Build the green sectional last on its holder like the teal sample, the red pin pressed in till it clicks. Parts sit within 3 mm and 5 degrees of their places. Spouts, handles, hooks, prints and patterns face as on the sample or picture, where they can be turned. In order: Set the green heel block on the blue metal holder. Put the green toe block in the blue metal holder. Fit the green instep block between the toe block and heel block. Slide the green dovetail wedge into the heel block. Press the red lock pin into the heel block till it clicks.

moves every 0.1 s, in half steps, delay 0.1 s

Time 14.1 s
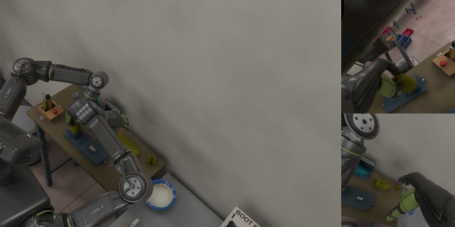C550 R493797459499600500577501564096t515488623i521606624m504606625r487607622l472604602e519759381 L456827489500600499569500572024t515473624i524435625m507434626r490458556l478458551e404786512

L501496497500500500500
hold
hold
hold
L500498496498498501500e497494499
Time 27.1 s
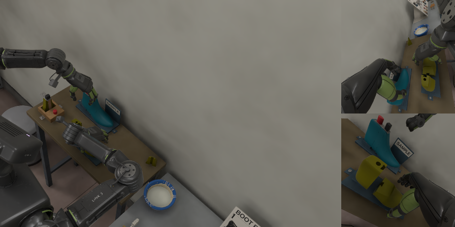C550 R475845472502600498565500576088t515494624i521597626m503597626r488598622l473594607e516785403 L461809504501600499400501508051t515487624i524420625m506420625r490460566l478461560e364778509

R560452440501506502500 L540510477503504501500
R562454439501506502500 L555514471
R562456439499506503500 L569520463502504499500
R560456440498506501500 L579522457504506500500e577476502
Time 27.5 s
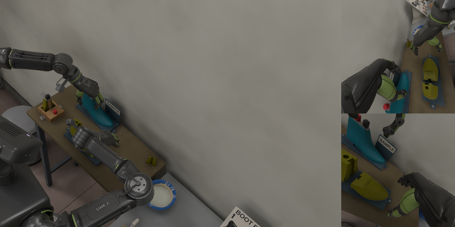C550 R490834459501600499568500573086t515496624i521597626m503597626r488598622l472598606e527778383 L471812499501600500401501511051t515487624i524420625m506420625r490460566l478461560e375773510

R560456440500506500500 L584522454504506500500e586474497
R560456440501506502500 L584522454503506498500e588480493
R560456440501506502500 L584524454503506498500
R559456439500506500500 L584524454505506497500
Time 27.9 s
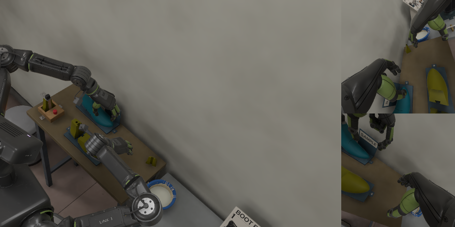C550 R503824446500600499571501570086t515496624i521597626m503597626r488598622l472598606e532776364 L490818490501600503401500516051t515487624i524420625m506420625r490460566l478461560e395768509

R559456439500506500500 L585524456505506497500
R559456441501506502500 L584524454503506498500e592498475
R558458444 L584522454503506498500e592500468
R554462449498504501500 L584522457504506500500e592510464
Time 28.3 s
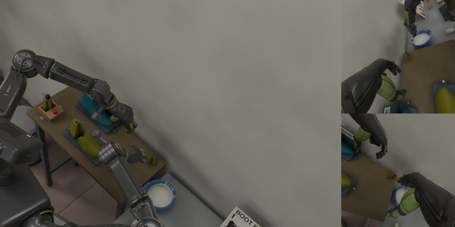C550 R517815433499600500575501567086t515496624i521597626m503597626r488598622l472598606e533776346 L510823480501600506402500520051t515487624i524420625m506420625r490460566l478461560e416768503

R544472456498504501500 L584524457503506498500e588518461
R535482464500504500500 L584522457505506497500e585520456
R521498476 L580522459505506497500e579524453
R510508490500502500500 L572522461503506498500e570530453
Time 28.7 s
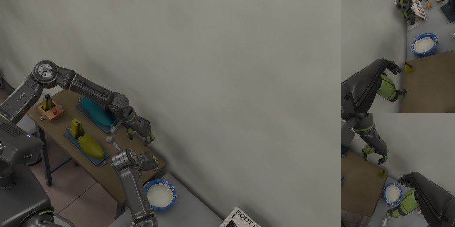C550 R526810424499600499576502565086t515496624i521597626m503597626r488598622l472598606e532777337 L526828472502600509403500524051t515487624i524420625m506420625r490460566l478461560e431771496

R502506496 L558522469502504496500e557526458
L541522479502502496500
R496498500 L524520489502502499500
L510518494502502499500
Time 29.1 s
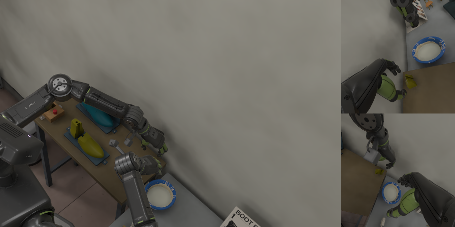C550 R528811423498600499577502564086t515496624i521597626m503597626r488598622l472598606e532778335 L540834465503599511404500527051t515487624i524420625m506420625r490460566l478461560e443777487

L502508499
hold
hold
hold
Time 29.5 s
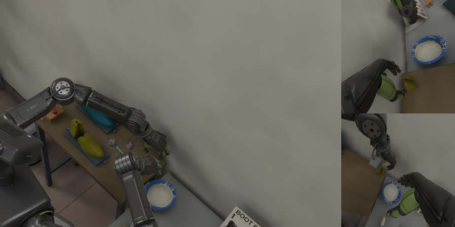C550 R528811423498600499577502564086t515496624i521597626m503597626r488598622l472598606e532778335 L542837464503599512404500528051t515487624i524420625m506420625r490460566l478461560e445779486

R498498501
R497498502 L496498505
R495498503
hold
hold
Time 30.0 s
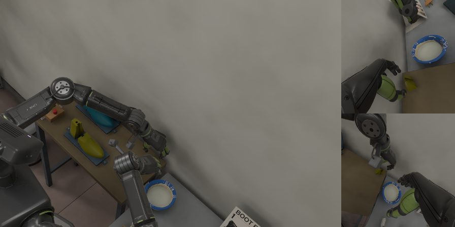C550 R527812423498600499577502564086t515496624i521597626m503597626r488598622l472598606e532778336 L542837465504599512404500528051t515487624i524420625m506420625r490460566l478461560e445779486

hold
L497506499
L497518499499502498500
L497530499
L497536499
